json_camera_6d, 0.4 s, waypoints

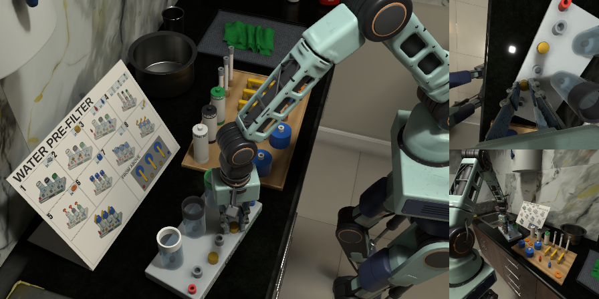R 22 174 1204, 0 66 75, -99 12 -11, 24. Base. Camera 1082, 0 -66 -75
{"arm": {"position": [0.022, 0.174, 1.204], "rotation": [0.162, 0.742, -0.650, -0.987, 0.121, -0.108], "gripper": 0.024}, "base": [0.000, 0.000, 0.000]}

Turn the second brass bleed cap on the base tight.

{"arm": {"position": [0.024, 0.173, 1.204], "rotation": [-0.652, 0.572, -0.497, -0.758, -0.495, 0.425], "gripper": 0.000}, "base": [0.000, 0.001, 0.000]}
